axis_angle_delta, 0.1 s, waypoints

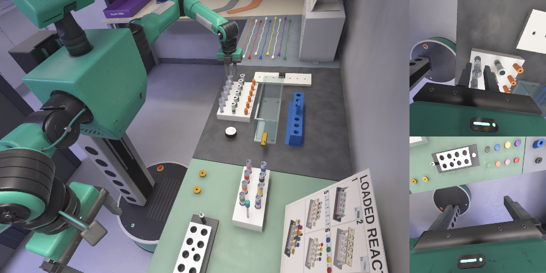R 381 -479 321, 0 0 -100, 0 -100 0, 110. L 429 416 91, 1 0 -100, 100 -1 1, 27. Base. Camera 680 -546 748, -30 61 -74, 95 28 -15

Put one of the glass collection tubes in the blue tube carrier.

right position: 0.1 0.0 -0.1
left position: 0.0 0.0 0.0; rotation: 0.74 0.41 -0.53 0.4; gripper: 1.5
base: 0.0 0.0 0.0
